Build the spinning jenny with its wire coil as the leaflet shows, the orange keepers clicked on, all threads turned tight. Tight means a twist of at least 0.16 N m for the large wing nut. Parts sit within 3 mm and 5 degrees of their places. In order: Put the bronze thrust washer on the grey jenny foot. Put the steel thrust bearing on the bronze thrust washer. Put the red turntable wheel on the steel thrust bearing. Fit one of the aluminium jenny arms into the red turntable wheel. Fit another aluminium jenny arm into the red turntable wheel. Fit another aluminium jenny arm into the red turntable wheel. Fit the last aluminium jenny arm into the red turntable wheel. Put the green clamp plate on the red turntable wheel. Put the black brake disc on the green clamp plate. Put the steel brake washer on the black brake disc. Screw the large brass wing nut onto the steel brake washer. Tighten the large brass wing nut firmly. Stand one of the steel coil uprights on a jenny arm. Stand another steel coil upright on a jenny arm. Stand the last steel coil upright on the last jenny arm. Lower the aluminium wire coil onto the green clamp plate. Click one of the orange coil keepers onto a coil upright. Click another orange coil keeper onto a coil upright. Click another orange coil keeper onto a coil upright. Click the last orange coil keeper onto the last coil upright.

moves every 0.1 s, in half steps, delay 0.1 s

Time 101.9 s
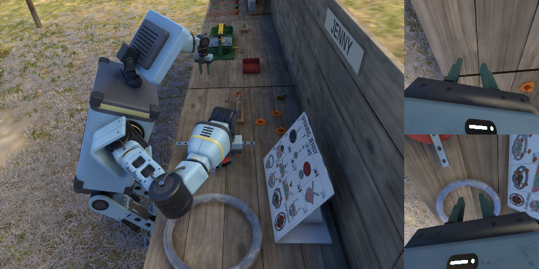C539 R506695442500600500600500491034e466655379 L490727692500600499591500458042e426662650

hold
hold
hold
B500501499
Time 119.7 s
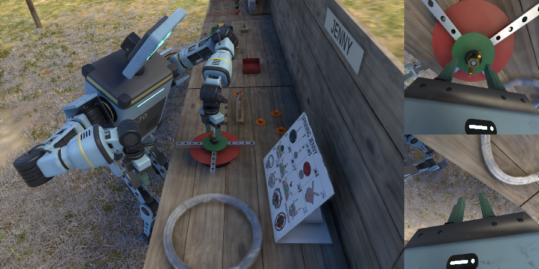C539 R431695431500600500564500423034e357655415 L497710507500600500555500416062e517628577

L500514500
hold
hold
L500500500500500500460
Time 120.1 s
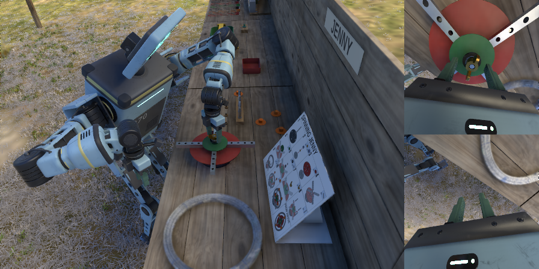C539 R431695431500600500564500423034e357655415 L497713507500600500555500416062e518629576

L500500500500500500460
L500500500500500500460
L500500500500500500461
hold
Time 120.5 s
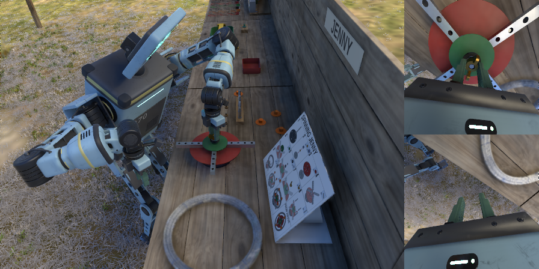C539 R431695431500600500564500423034e357655415 L497713507500600500555500416026e518629576

hold
L500500500500506500500
L499500501500538500500
L499500501500572500500e507514501
